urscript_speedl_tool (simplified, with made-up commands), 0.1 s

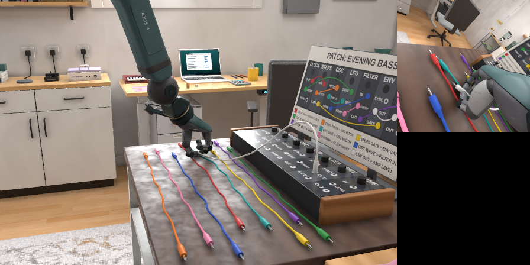R -3 372 1024, 3 100 -3, 78 0 62, 0, tips 18 40 104, 20 59 105, 7 43 68. Camera 1188, 0 28 96, 100 1 0

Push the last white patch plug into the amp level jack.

speedl(in_tool([-0.002, 0.000, 0.000, 0.00, 0.00, 0.00]), a=5)
rq_move(255)
set_thumb([0.000, 0.000, 0.000])
set_index([0.000, 0.000, 0.000])
set_middle([0.000, 0.000, 0.000])
